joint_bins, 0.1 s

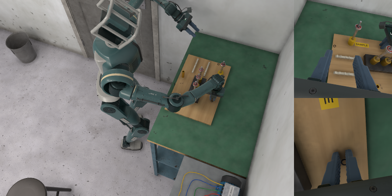R joints 77 16 -88 53 -98 81 -35, 595 -129 24, 0 1 -100, 95 -31 0, 11. L joints 75 71 -64 130 63 -57 -142, 487 200 265, 72 -36 -59, -45 -89 -1, 39. Torso joints 420. Base. Camera 291 -1004 1601, -6 49 -87, 100 2 -6

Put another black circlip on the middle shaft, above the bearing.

128 135 128 136 128 128 126 26 128 128 128 128 128 128 128 91 128 128 128 128
